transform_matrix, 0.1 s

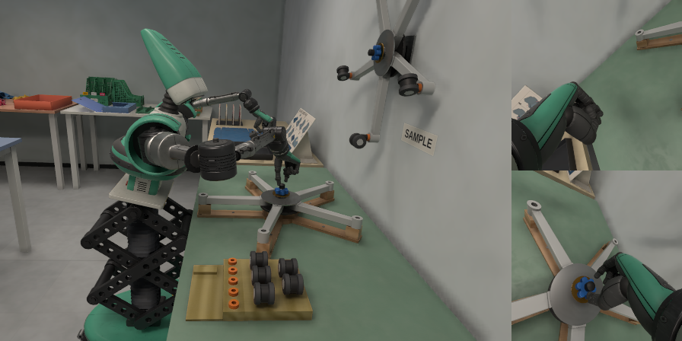R 506 -76 149, -1 1 -100, 67 74 0, 19, tips 15 23 125, 15 71 126, 6 43 74, -10 40 66, -21 39 59. L 481 398 206, 0 -1 -100, -99 10 0, 0, tips 21 -44 80, 18 -48 125, 6 -44 74, -10 -40 66, -22 -39 60. Base. Camera 280 -1312 590, 9 95 -31, 100 -8 6
right matrix: -0.744 0.668 -0.008 0.506 0.668 0.744 0.007 -0.076 0.010 0.000 -1.000 0.149; gripper: 0.019; thumb: 0.015 0.023 0.125; index: 0.015 0.071 0.126; middle: 0.006 0.043 0.074; ring: -0.010 0.040 0.066; little: -0.021 0.039 0.059
left matrix: -0.100 -0.995 -0.002 0.481 -0.995 0.100 -0.005 0.398 0.005 0.001 -1.000 0.206; gripper: 0.000; thumb: 0.021 -0.044 0.080; index: 0.018 -0.048 0.125; middle: 0.006 -0.044 0.074; ring: -0.010 -0.040 0.066; little: -0.022 -0.039 0.060
base: 0.000 0.000 0.000

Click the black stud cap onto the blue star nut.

right matrix: -0.746 0.666 0.001 0.507 0.666 0.746 0.004 -0.076 0.002 0.004 -1.000 0.149; ring: -0.010 0.041 0.065
left thumb: 0.021 -0.045 0.080; middle: 0.007 -0.044 0.074; ring: -0.010 -0.040 0.067; little: -0.022 -0.038 0.060
